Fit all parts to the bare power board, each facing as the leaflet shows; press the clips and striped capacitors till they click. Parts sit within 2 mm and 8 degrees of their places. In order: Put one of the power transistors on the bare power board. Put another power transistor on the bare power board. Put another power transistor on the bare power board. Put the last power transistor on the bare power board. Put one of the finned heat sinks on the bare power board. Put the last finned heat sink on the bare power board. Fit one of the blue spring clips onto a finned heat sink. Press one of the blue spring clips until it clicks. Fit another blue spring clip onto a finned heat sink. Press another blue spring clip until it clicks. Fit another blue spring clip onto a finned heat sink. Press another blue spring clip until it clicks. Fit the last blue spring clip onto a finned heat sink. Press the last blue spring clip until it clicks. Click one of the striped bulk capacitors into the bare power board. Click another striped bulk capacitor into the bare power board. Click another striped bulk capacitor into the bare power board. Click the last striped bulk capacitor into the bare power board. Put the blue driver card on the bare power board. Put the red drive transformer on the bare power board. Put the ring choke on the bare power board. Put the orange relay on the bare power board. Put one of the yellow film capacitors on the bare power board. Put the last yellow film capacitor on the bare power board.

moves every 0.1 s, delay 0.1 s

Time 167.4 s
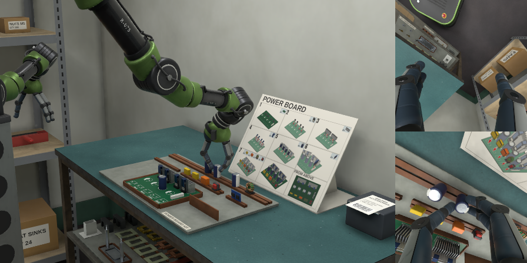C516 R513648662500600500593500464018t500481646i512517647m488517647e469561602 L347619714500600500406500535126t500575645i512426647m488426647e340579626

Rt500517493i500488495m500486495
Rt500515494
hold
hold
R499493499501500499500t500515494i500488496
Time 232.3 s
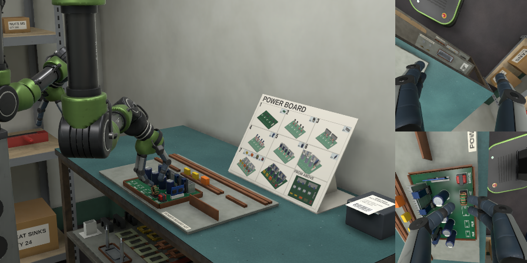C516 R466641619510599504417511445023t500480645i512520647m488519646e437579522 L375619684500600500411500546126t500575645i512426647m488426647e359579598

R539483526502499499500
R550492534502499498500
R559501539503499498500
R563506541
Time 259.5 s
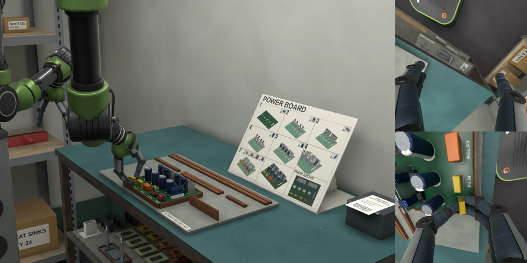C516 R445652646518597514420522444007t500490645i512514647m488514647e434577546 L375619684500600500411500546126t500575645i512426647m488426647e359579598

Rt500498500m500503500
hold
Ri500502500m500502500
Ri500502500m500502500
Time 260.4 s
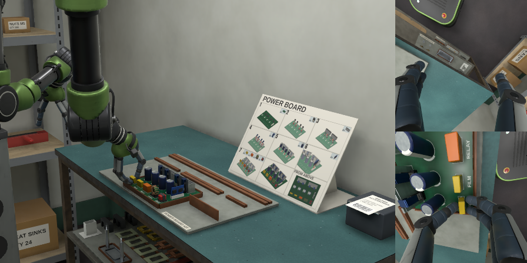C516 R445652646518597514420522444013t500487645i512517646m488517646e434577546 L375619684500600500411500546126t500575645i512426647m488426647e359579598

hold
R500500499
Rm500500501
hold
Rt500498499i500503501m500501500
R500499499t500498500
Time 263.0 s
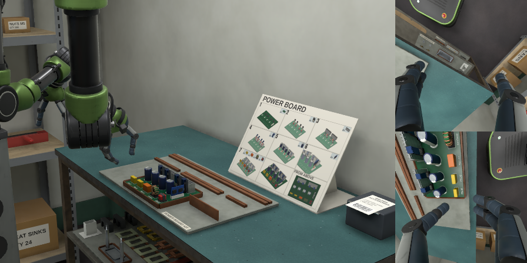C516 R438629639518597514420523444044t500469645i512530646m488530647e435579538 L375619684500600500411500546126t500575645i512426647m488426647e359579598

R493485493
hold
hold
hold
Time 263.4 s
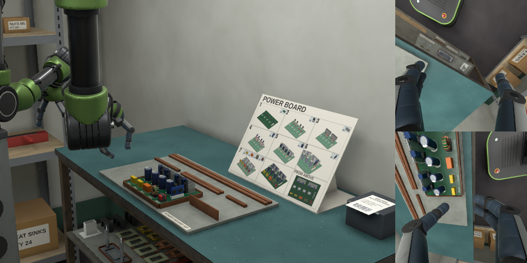C516 R436625637518597514420522444044t500469645i512530646m488530647e435579536 L375619684500600500411500546126t500575645i512426647m488426647e359579598

hold
hold
hold
hold
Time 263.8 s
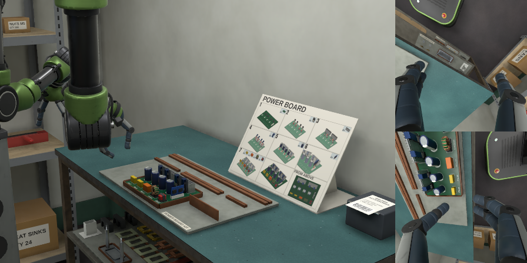C516 R436625637517597514420522444044t500469645i512530646m488530647e435579536 L375619684500600500411500546126t500575645i512426647m488426647e359579598

hold
hold
hold
hold
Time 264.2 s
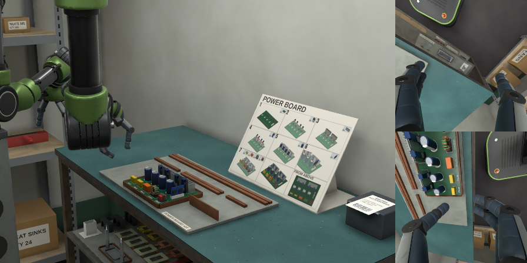C516 R436625637517597514420522444044t500469645i512530646m488530647e435579536 L375619684500600500411500546126t500575645i512426647m488426647e359579598

done
